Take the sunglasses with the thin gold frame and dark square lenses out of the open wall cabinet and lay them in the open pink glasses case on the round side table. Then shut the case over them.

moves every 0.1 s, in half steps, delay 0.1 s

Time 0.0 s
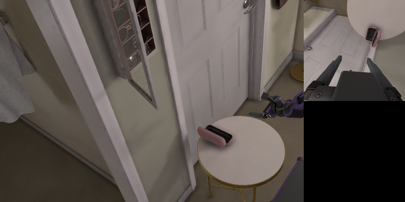C544 R566784508463561570430531435080e634673435

hold
R500494500
R500480500e500482500
R500464500e498464500
R500454500e502454500
R500450500e508456496
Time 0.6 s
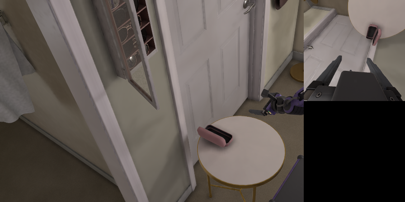C544 R566778508463561570430531435080e634669435

R500454500e504458496
R500460500e498460500
R500472500e490462508
Re490476508
hold
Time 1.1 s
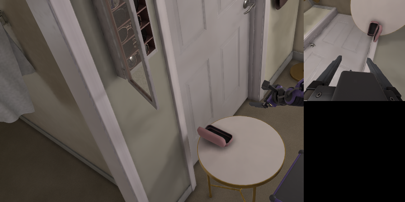C544 R566767508463561570430531435080e635658435

R500500500
hold
hold
R490496504496504502460
R476494505490510506460
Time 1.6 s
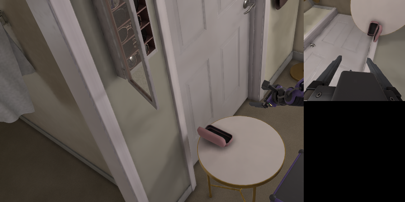C544 R566768508463561570430531436080e634657435

R458492505484514511460
R444486504480516515461
R430482498475516519500
R420478489475514521500
R412470485475510525500
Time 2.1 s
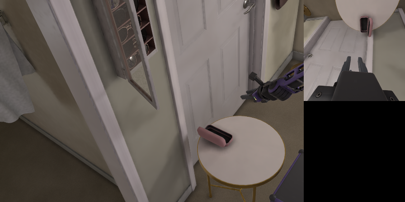C544 R551764509464569563419510442022e630658436

R409466481475506527500
R407460481477504529500
R405456479479504529500
R407450479481502531500
R407444477481500533500
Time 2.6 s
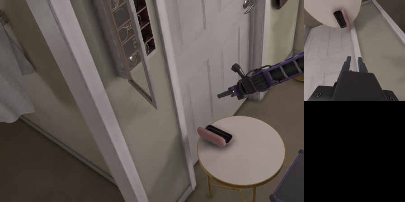C544 R526754503449570550418477448022e625660438

R409436477483500533500
R409432479483500533500
R413426481485500534500
R416422483487500534500
R421416481487500536500
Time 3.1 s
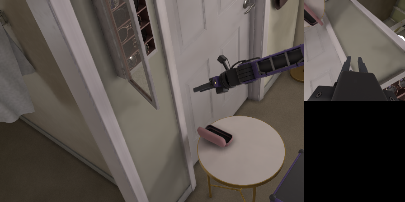C544 R501736497429558540430445455022e622661441

R426410486487500536500
R432408488489502536500
R436408490489502536500
R440402488489502536500
R450400500489506536500
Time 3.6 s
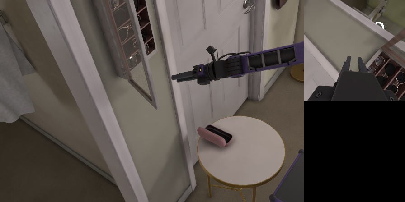C544 R482712493414537535452420465022e616663438

R454400497489506536500
R458400499489506536500
R468400505489508536500
R472402503489508534500
R478402507487510534500
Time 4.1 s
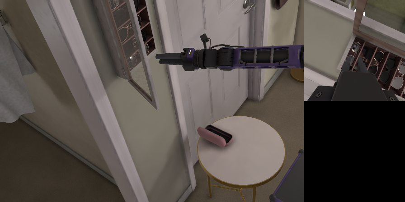C544 R471685492408511538479405477022e609665430

R484408511485510532500
R488416510485510530500
R496424512487512528500
R496446506489508520500
R498468504494504514500
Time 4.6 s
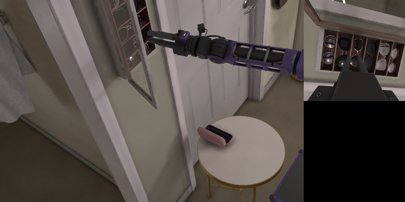C544 R467662494412493546503401491022e601670423

R502484506496504508500
R498494500
hold
hold
hold
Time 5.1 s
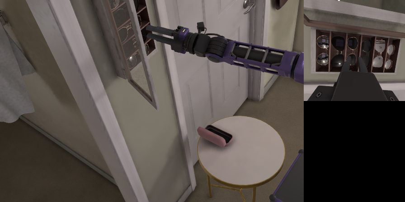C544 R467658495413490548508401493022e599671421

R500500500
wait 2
R488500508
R472498513
R455500523
R449496524
R451496524502500502500
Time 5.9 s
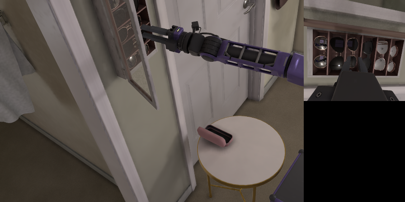C544 R461658497413490548508401493022e594675425

R457496521
R466496515
R476498513500498500500
R480496509
R484496509500500500497
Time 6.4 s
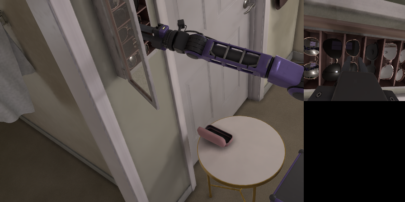C544 R450658503413489548508401493022e584685437

R490498506
R498496502500500500497
hold
hold
R500500500500500500497
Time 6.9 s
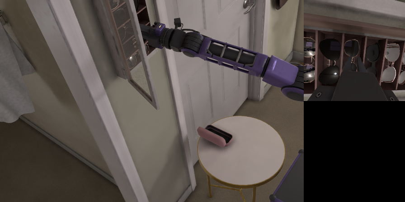C544 R448657504413490548508401493016e582689441

hold
R500500500500500500497
hold
R500500500500500500497
hold
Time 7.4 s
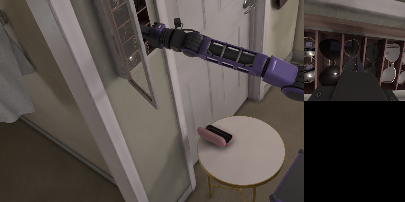C544 R448657504413490548508401493010e582689441

R500500500500500500497
hold
hold
hold
R500504502500496500514
R502506502500490500523
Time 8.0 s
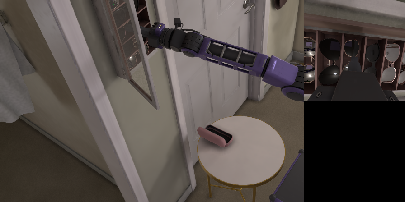C544 R448657504413490548508401493000e582689441

R502506504500488500500
R500502500502488500500
R500502498
R502500500500496500500
hold
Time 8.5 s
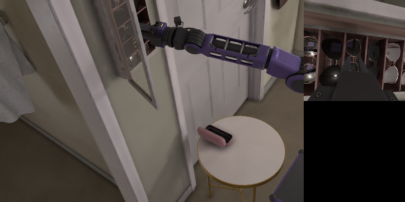C544 R449658505409489540509401494023e586686447

hold
hold
hold
R496500502
R492500504
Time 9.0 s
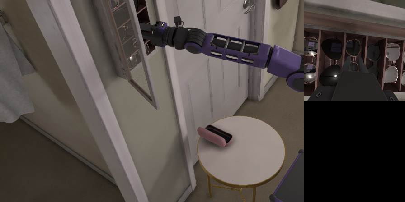C544 R449658505409489539509401494023e586686448

R486500508500498498500
R486500508500498498497
R490500508500500500500
R498496500500500502497
hold
